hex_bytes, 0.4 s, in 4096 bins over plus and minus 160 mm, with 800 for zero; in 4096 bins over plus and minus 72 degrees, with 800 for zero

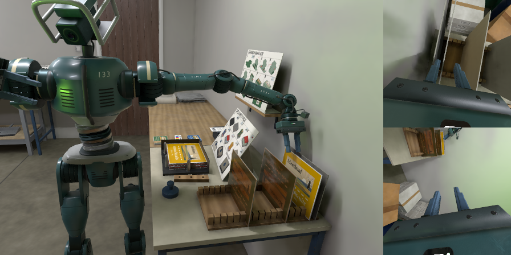R -374 129 562, 95 30 8, 28 -93 23, 33. L 446 420 920, 9 87 -49, -99 1 -16, 34. Base. Camera 651, 1 34 94, 100 -4 0

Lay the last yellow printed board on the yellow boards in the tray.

800800800800800800B297948058BF800800800B13800800800
